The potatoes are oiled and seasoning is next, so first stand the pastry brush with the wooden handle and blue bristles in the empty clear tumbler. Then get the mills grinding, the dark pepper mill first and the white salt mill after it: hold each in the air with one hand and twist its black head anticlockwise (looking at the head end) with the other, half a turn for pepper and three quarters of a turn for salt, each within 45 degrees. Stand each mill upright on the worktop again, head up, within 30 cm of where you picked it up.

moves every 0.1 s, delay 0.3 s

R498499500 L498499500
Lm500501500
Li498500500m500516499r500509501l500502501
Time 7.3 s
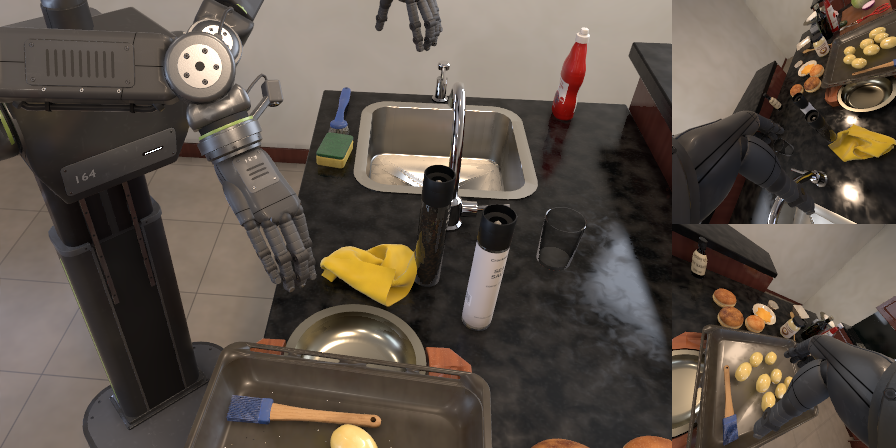C540 R484610372500600500563500423080t513490603i518589604m503590605r489590602l476588586e393563383 L525598486500600500437500577081t513510603i518411604m503410605r489410602l476412586e470577563

Li497500500m500537488r500536496l502520506
Li496500500m501547468r502554473l505545497
Li497500500m502535463r502544457l506551473
Lr502520462l504533460
hold
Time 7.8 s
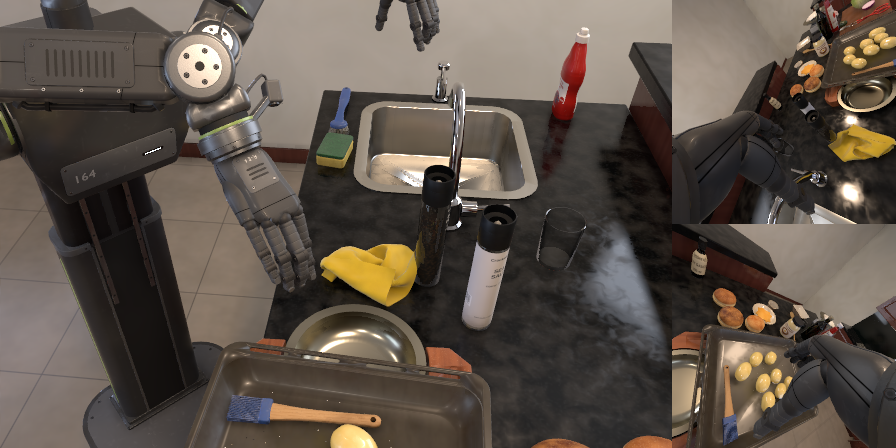C540 R484610372500600500563500423080t513490603i518589604m503590605r489590602l476588586e393563383 L525598486500600500437500577068t513510603i515411604m504448592r489447597l478435591e470577563

Lm500501494l500500488
Li500501500r500499496l500499496
L497502496499502501500t500494501i500506501m500500497
L495505490497505502500t500491500i499511496
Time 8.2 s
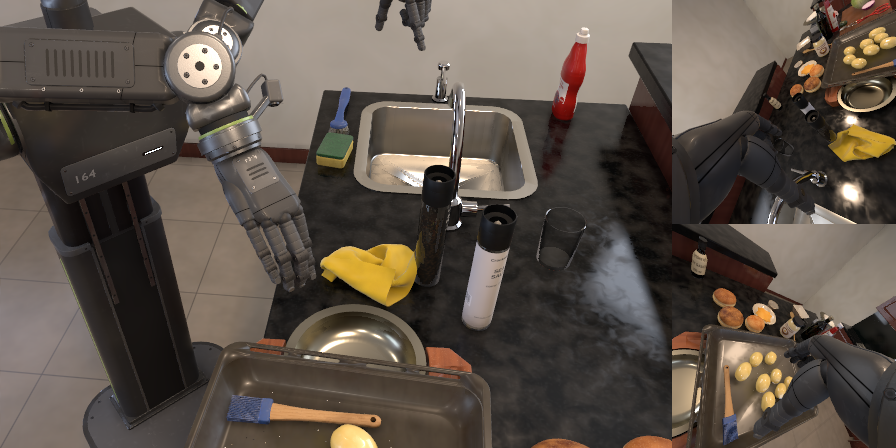C540 R484610372500600500563500423080t513490603i518589604m503590605r489590602l476588586e393563383 L525598486500600500437500577060t513511603i513412604m505464566r491467559l482468552e470577563

L493512477493510504500t500488495i500511491r500500499
L490519463488516507500t500487488i500508488
L487526451485521510500t500489488i500508489
L485530444483525512500t500489491i500510494
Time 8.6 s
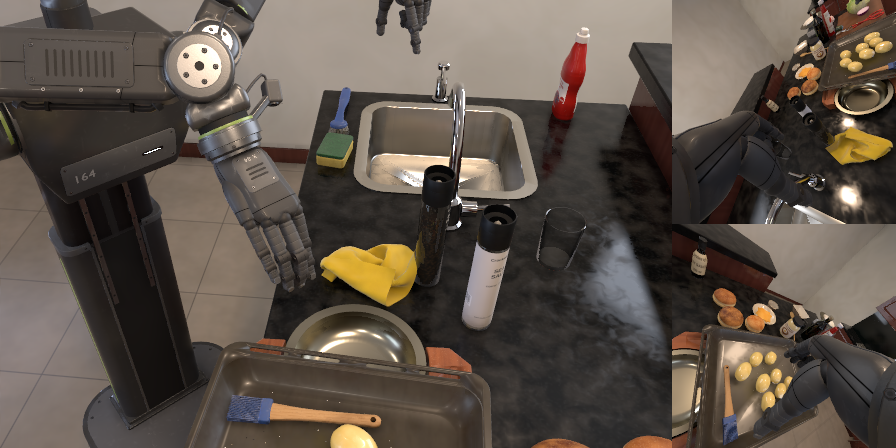C540 R484610372500600500563500423080t513490603i518589604m503590605r489590602l476588586e393563383 L524599482498600496441502581044t513501603i513425602m505463563r491466556l482467550e473579562

L484532440482526512500t500492497i500503499
L483532438481527512500t500495499i501504498m500500499r500500499l500500499
L483533437480527512500t501497499i501503499m500500499r500501500
L483533437480527513500t501497499i501506498r500500499
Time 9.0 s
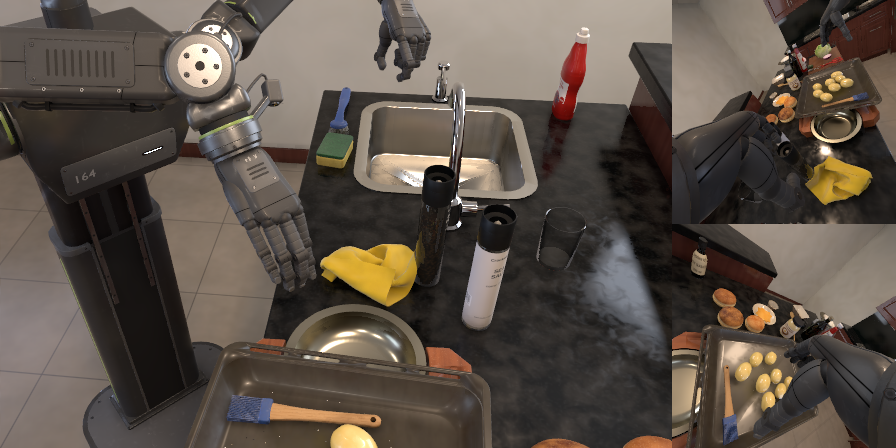C540 R484610372500600500563500423080t513490603i518589604m503590605r489590602l476588586e393563383 L519610463480596480466512593025t513487591i513435592m505463563r492466556l482467550e490592558

L483534436482525511500t501490497i502511497m500500498r500500498l501500498
L483534436485522509500t500501500i500501501m500500501r500499500l501500501
L482534436491516503500t500501500i500501500m500500501r500500501l500500501
L481534437498510497500t500503501i499495502
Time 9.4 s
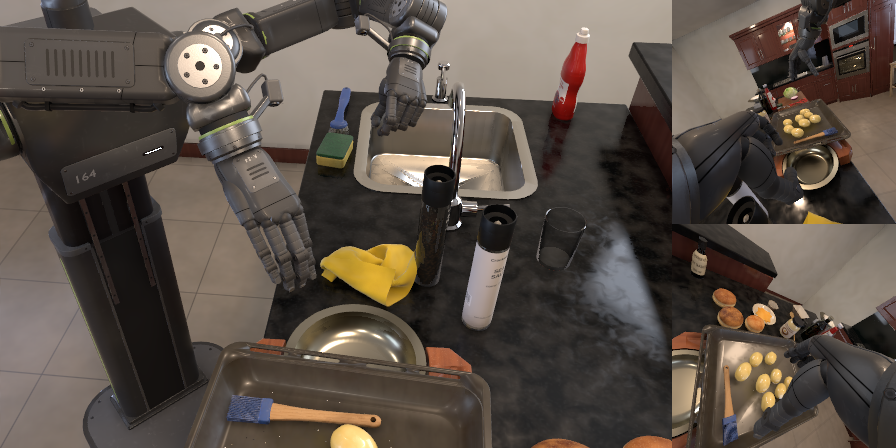C540 R484610372500600500563500423080t513490603i518589604m503590605r489590602l476588586e393563383 L513621440458585470495531595017t514482590i514441590m505463561r492466555l482467549e508611542

L479533437504504490500
L478532437508500486500
L479532438509497483500
L480532438510496482500
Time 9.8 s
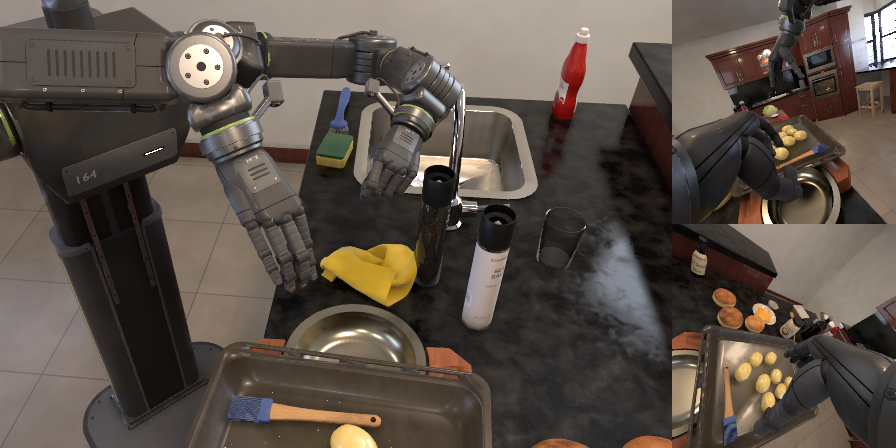C540 R484610372500600500563500423080t513490603i518589604m503590605r489590602l476588586e392563383 L507634417453584473510536593018t514482590i514440591m505463562r492466555l482467550e516629519

L480533438510495482500
L480533437511495482500
L479533438511496482500
L480533439510496482500e482494429
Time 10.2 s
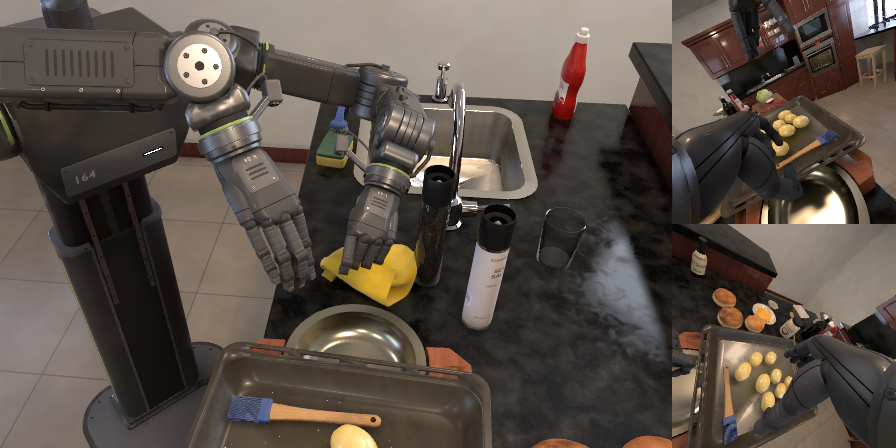C540 R484610372500600500563500423080t513490603i518589604m503590605r489590602l476588586e393563383 L501646395471594483513521597019t514482590i514439592m505463562r492466556l482467550e518633495

L482534447509496484500
L485536457507497486500
L490537472504498490500
L495537485
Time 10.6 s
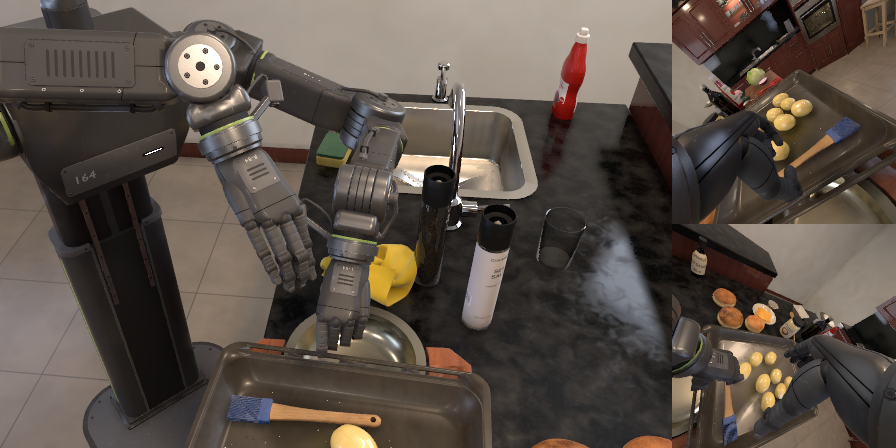C540 R484610372500600500563500423080t513490603i518589604m503590605r489590602l476588586e393562383 L495659373491600496512505599019t514482590i514439592m505463562r492466556l482467550e512632470

L498531495500499497500
L500523500
L500514501
hold
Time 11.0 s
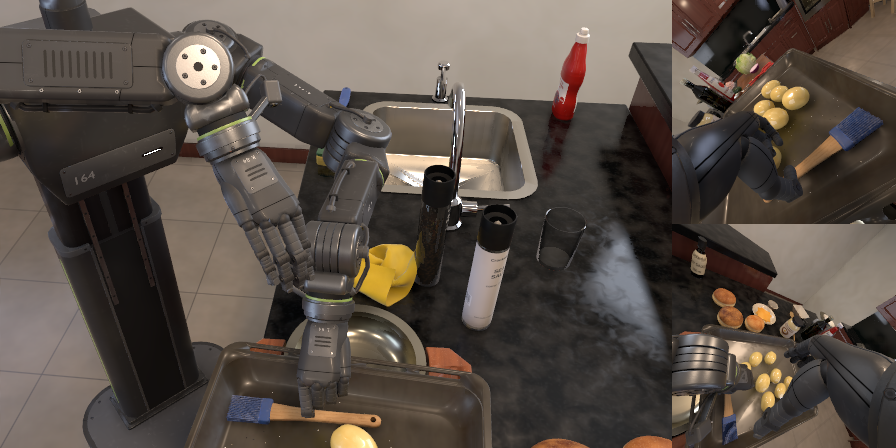C540 R484610372500600500563500423080t513490603i518589604m503590605r489590602l476588586e392562383 L492672365499600500510500599019t514482590i514439592m505463562r492466556l482467550e507635462

hold
hold
hold
hold
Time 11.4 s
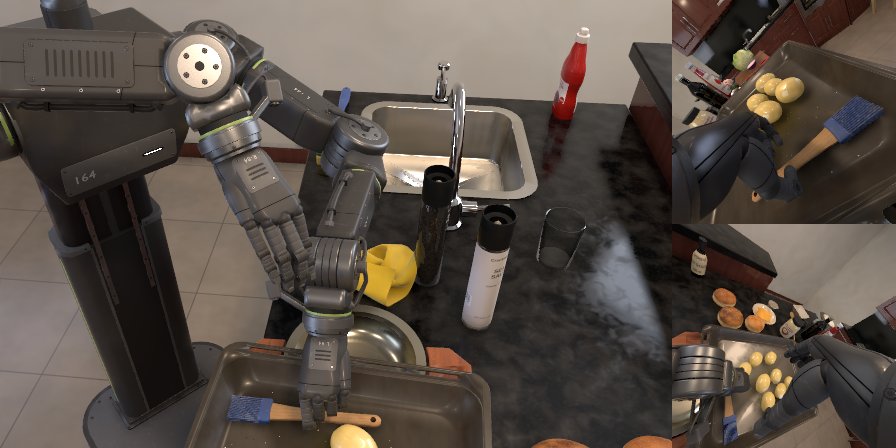C540 R484610372500600501563500423080t513490603i518589604m503590605r489590602l476588586e392562383 L492676365500600500510500599019t514482590i514439592m505463562r492466556l482467550e506637462

hold
L499499502
hold
hold
L499499501
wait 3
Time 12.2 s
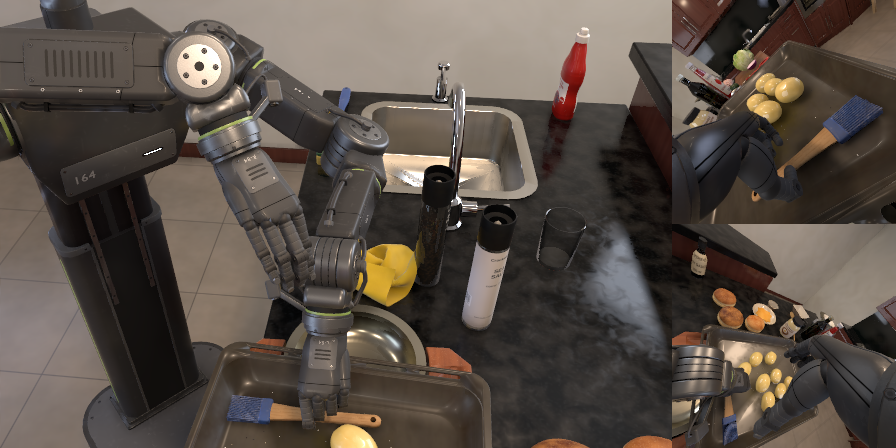C540 R484610372500600501563500423080t513490603i518589604m503590605r489590602l476588586e392562383 L492676366500600500510500600019t514482590i514439592m505463562r492466556l482467550e506637463

L498501501
L498504500
L498506500
L498506500
L498506501
L498506501
L498506501
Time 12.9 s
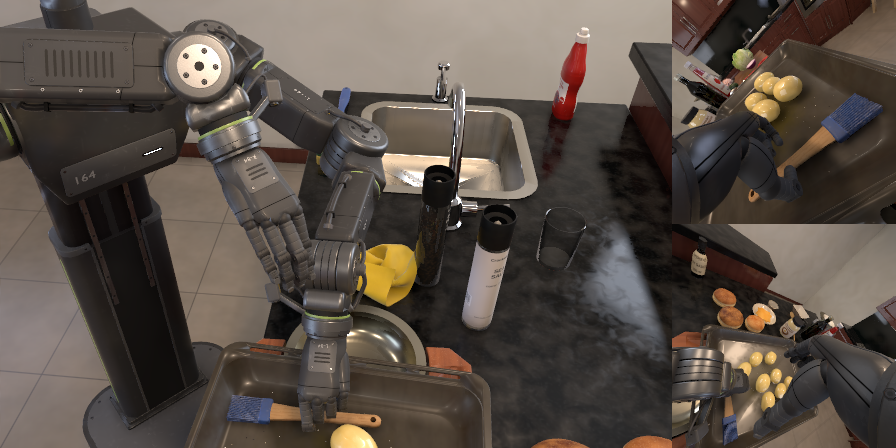C540 R484610372500600501563500423080t513490603i518589604m503590605r489590602l476588586e392562383 L492678365500600500510500600019t514482590i514439592m505463562r492466556l482467550e506638462

L498506501
L499506501
L499506500
L499506500
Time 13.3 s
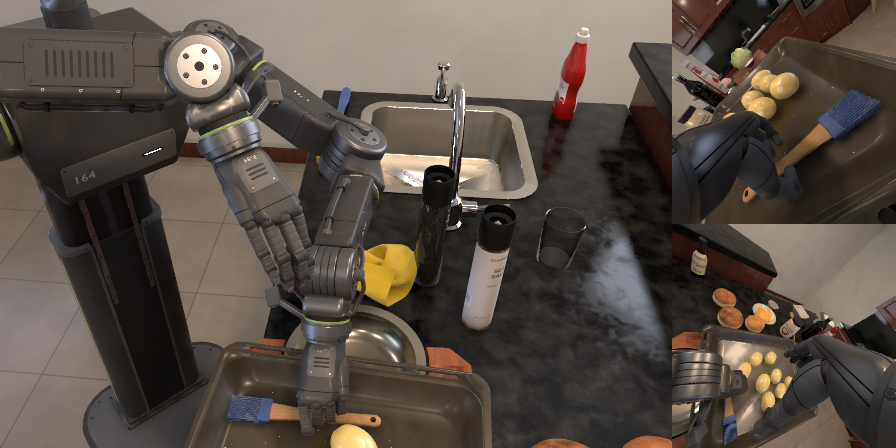C540 R484610372500600500563500423080t513490603i518589604m503590605r489590602l476588586e392562383 L492680365500600500510500600019t514482590i514439592m505463562r492466556l482467550e505639463

L499506501
L499506501
L499506501
L499507501
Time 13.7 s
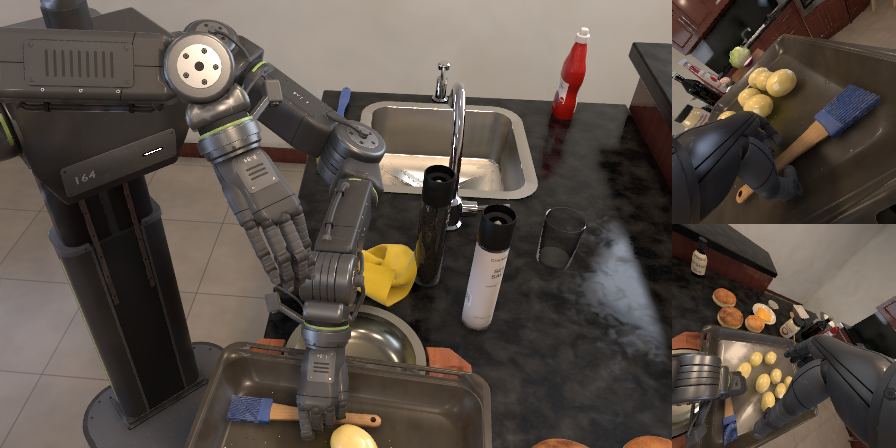C540 R484610372500600501563500423080t513490603i518589604m503590605r489590602l476588586e392562383 L492683365500600500510500599019t514482590i514439592m505463562r492466556l482467550e505640463

L499499501
hold
hold
hold
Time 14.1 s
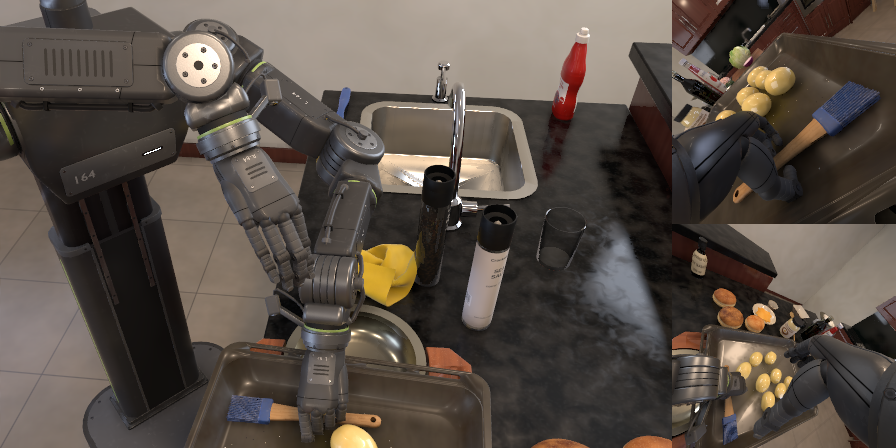C540 R484610372500600500563500423080t513490603i518589604m503590605r489590602l476588586e393562383 L492683365500600500510500600018t514482590i514439591m505463562r492466556l482467550e505641462

hold
Li499499501
Lt500495500i500505500
hold
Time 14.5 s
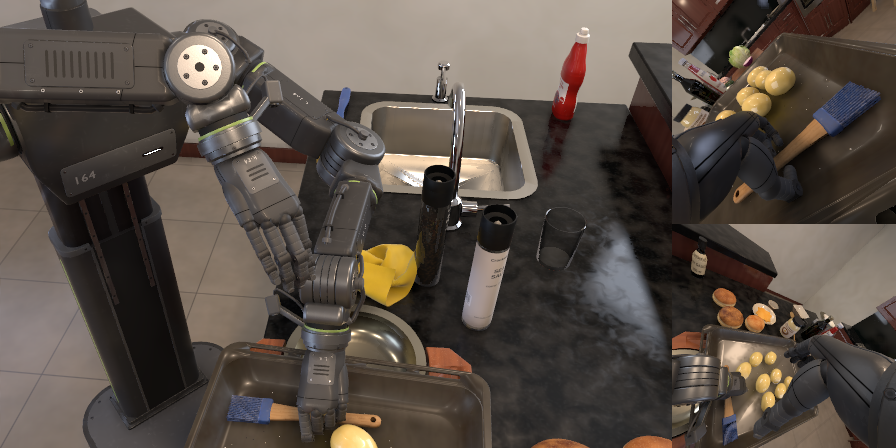C540 R484610372500600501563500423080t513490603i518589604m503590605r489590602l476588586e393562383 L492683365500600500510500600018t514482590i514439591m505463562r492466556l482467550e505641463

hold
Li501505500
hold
Lt501498500i501504500
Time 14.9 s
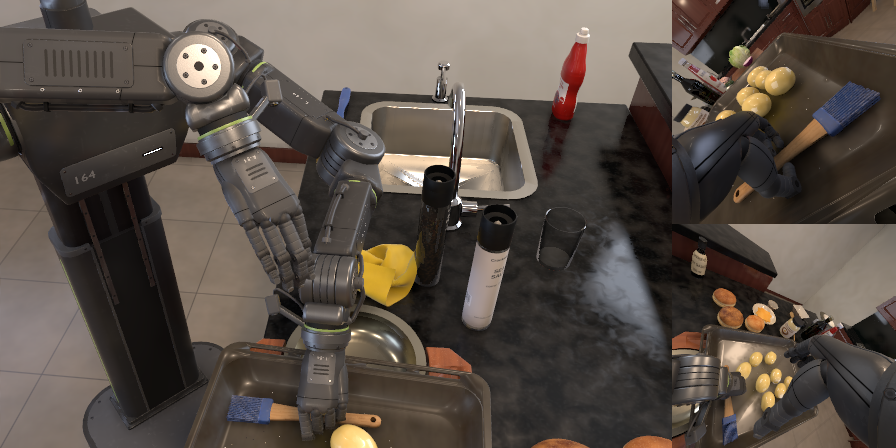C540 R484610372500600501563500423080t513490603i518589604m503590605r489590602l476588586e393562383 L492683365500600500510500600012t514478590i514443591m505463562r492466556l482467550e505641463

L499499501t501497500i500504500
Li500504500
Lt500502500i500502500
Lt500499499i500502499
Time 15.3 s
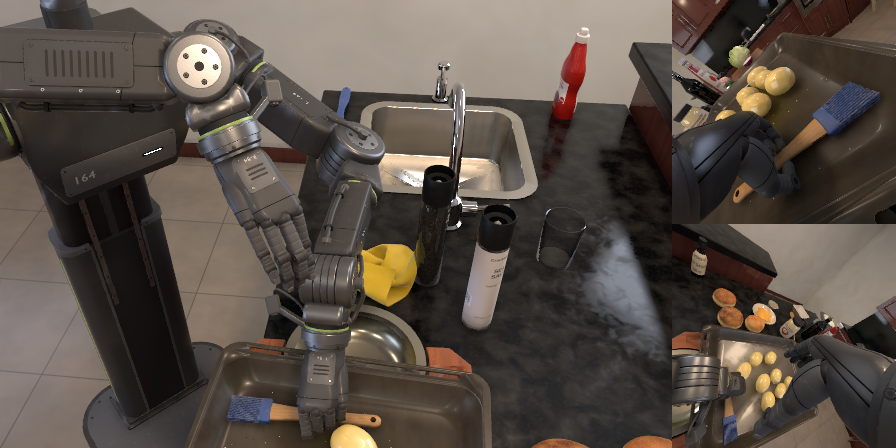C540 R484610372500600500563500423080t513490603i518589604m503590605r489590602l476588586e393562383 L492683365500600500510500600007t514476590i515448591m505463562r492466556l482467550e505641463

L499500501t501496498i501504498m500500497r500500498l501500498
L499501501
Lt501494498i501505498r500500497
L499501501m500500497l501500498
Lt500495499r500500498
Lm500500497r500500498l500500498
